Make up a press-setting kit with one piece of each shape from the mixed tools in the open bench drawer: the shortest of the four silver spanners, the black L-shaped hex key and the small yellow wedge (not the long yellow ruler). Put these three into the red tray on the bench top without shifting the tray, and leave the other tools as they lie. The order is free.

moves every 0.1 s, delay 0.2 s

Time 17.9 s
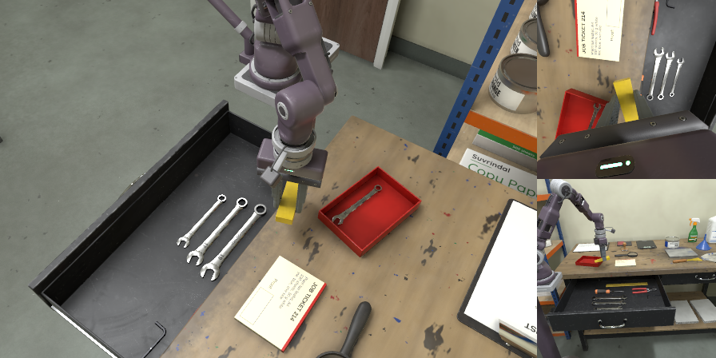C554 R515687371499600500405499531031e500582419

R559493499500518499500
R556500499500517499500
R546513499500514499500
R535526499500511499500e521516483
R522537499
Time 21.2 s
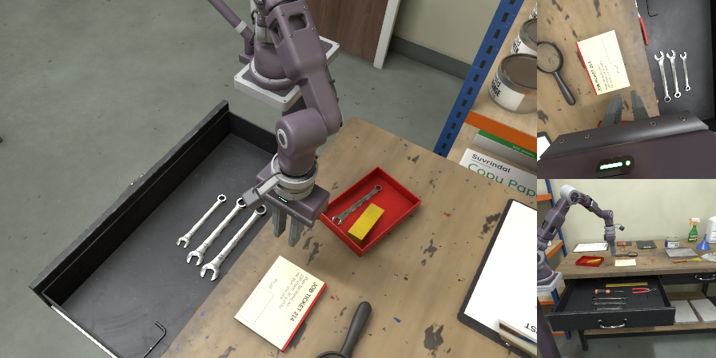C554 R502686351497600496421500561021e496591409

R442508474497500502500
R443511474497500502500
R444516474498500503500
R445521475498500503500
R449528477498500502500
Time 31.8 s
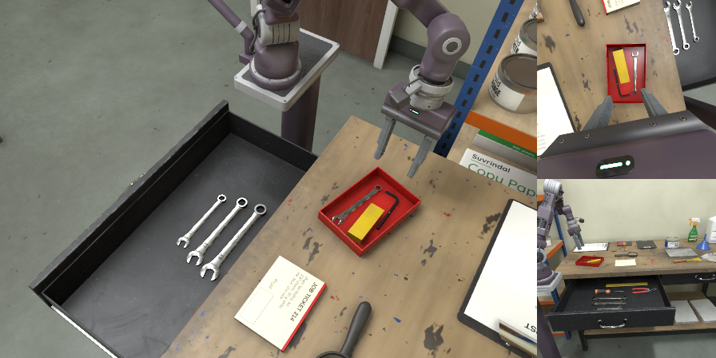C554 R561678388489598486421500561060e519581423

done
